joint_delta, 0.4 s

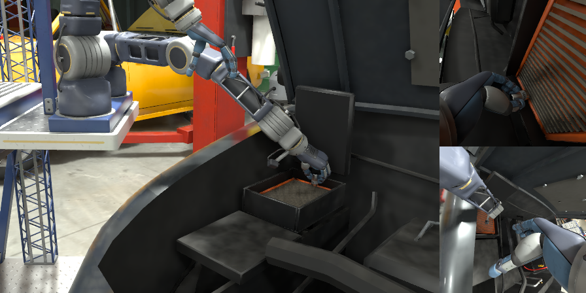R joints 43 1 4 130 52 29 -81, 545 -318 1042, 0 0 -100, 100 0 0, 81, tips 13 -10 103, 18 89 104, 3 90 105, -11 90 102. L joints -39 82 -9 45 -54 33 43, 853 -193 734, 22 53 -82, -90 44 4, 13, tips 13 -27 104, 20 -54 105, 5 -51 105, -8 -34 50. Torso joints 513. Camera 516 -1355 1182, 5 95 -29, 100 -4 3

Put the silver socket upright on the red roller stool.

L489445502547505507491487t500493498i500503499m500503499r500499498
